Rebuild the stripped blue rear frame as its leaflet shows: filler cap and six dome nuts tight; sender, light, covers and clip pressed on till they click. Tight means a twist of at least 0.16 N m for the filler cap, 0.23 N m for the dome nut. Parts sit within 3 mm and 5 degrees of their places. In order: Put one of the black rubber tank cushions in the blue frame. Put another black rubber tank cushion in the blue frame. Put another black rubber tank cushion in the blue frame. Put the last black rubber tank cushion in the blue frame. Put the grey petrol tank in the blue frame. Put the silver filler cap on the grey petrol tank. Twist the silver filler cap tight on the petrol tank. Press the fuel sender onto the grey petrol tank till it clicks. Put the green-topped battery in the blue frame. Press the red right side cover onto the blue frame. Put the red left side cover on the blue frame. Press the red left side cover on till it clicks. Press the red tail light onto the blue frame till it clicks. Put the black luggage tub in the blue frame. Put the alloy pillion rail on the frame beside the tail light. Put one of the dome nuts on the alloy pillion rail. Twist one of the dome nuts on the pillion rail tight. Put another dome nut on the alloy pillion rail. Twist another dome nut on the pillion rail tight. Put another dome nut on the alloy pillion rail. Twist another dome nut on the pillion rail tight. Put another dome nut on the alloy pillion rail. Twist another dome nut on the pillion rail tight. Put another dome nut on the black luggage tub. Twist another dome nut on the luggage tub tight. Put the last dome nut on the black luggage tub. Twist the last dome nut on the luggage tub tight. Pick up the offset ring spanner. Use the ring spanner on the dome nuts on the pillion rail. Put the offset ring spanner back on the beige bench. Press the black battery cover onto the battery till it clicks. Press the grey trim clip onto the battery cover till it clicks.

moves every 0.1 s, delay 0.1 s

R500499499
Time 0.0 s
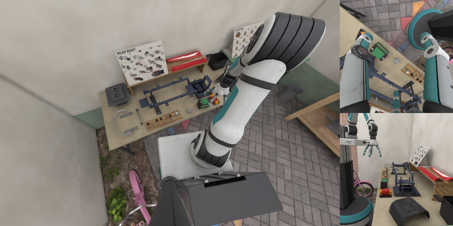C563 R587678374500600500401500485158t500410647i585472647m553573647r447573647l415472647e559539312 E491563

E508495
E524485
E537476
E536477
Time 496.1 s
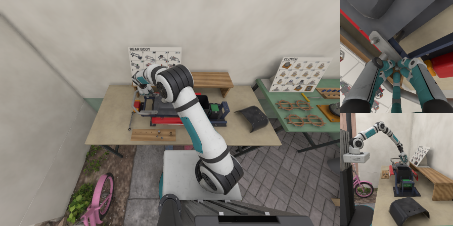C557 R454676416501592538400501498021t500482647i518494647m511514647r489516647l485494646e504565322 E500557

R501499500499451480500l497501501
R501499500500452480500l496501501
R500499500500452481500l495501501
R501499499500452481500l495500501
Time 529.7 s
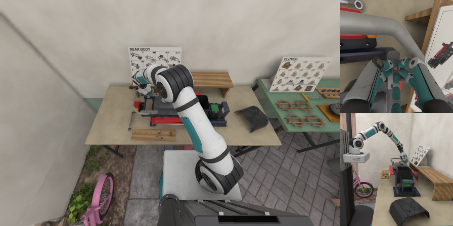C557 R454677416500593538571473565019t500482647i518494647m508513646r488516647l482494647e504565322 E500557

R500499500500452480500m505503502
R500499500500452481500
R501498499500452481500m503503501
R502498499500452480500m500501500
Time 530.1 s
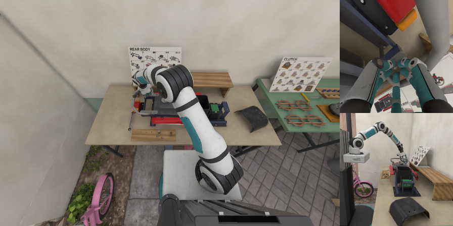C557 R453677416500593538502462593020t500482647i517494647m511514647r489514647l483494647e504565322 E500557

R501498499500451480500m499500500
R500499500500451480500r500503501
R501500500500452481500m499499500r500505502
R501500500500452481500
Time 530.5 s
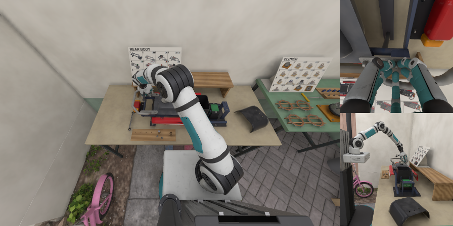C557 R454676416500593538432473568018t500482647i517494647m511515647r490511645l483494647e504565322 E500557

R501499500500452480500r499505502
R501499499500451480500r499502501
R501498498500451480500r499500500
R501498499500452480500r500499500
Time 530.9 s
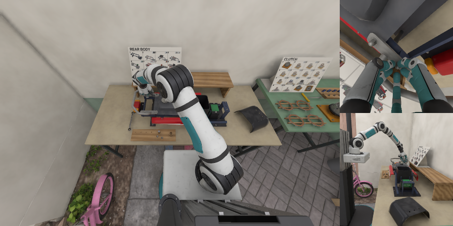C557 R454677416500593538400498505021t500482647i517494647m511515647r490516647l485493646e504565322 E500557

R500499500500452480500r500499499l496501501
R500500500500452481500
R501499500500451481500l494501502
R501499499500451480500
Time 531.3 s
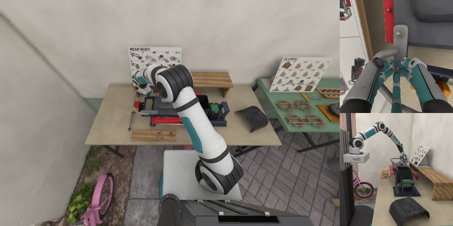C557 R454677416500593538431528433020t500482647i517494647m511515647r490515646l484495646e505565322 E500557

R501498499500452480500l499500500
R501499499500452480500l501499500
R501499499500452481500
R501501498500451480500
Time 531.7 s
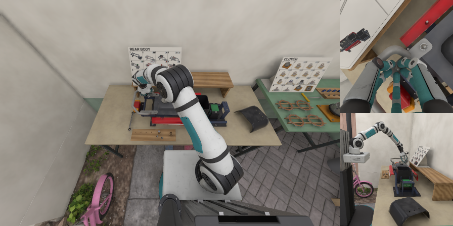C557 R454677416501593538502538407020t500482647i517494647m511515647r490515646l482495647e504565322 E500557

R501501499500451480500l501500500
R501501499500466487500
R501500499500486495500
hold
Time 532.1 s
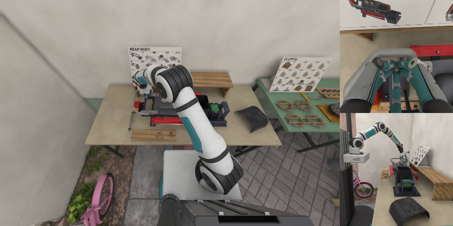C557 R454678416500593538557531424020t500482647i517494647m511515647r490515646l483494647e504566322 E500557

hold
Rt500501500i499501500m499499500r500499500l502501500
Rt500505500i496502500m497496500r502497500l505502500
Rt500505500i495502500m496495500r502496500l506502500
Rt500505500i495502500m496495499r503496500l506502499
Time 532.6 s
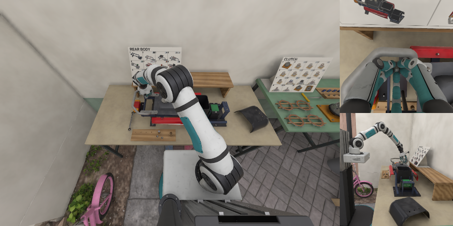C557 R453678416500593538559530425017t500484647i516495647m510514647r490514646l484495647e504566322 E500557

Rt500505500i495502500m496495499r500499500l506502499
Rt500505500i495502500m499499499r500500499l501500499
Rt500506499i494502499l501500499
Rt500504499i492502501
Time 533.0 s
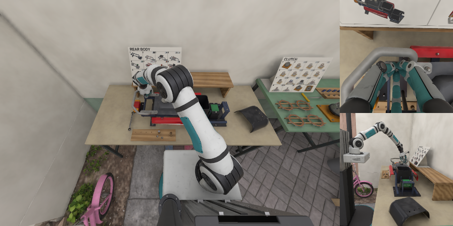C557 R453678416500593538559530425011t500489648i512497648m508511648r491513647l488496648e504566322 E500557

Rt500503498i493501498m496494497r503497498l506501497
R502499499t500507495i490503492m493489493r506491495l512503494
Rt500511493i485506487m490485490r510487491l516505490
R501499499t500512493i485507487m490486490r510486491l517506490
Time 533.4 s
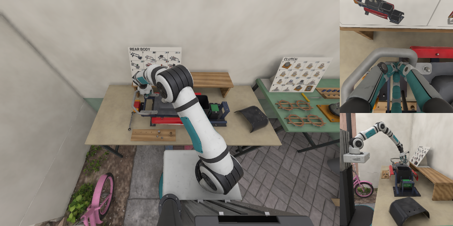C557 R454678416500593538559530425009t500491647i508497649m507510647r491513646l488496647e504566322 E500557

R501499499500501500500i486507489m490488491
R501500499501516507500m490489492
R501501499501535515500m490490492
R501501499500546519500
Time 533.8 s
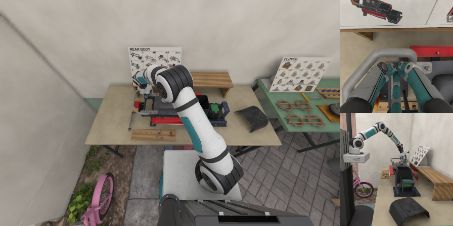C557 R454678416500593538551532420007t500492647i508498647m507508646r491513647l489497647e504566322 E500557

R501501499500549520500m489491492r507486491l514504491
R501501499500550520500
R500501499500550520500i486506491m486493492l515502491
R500502499500550520500
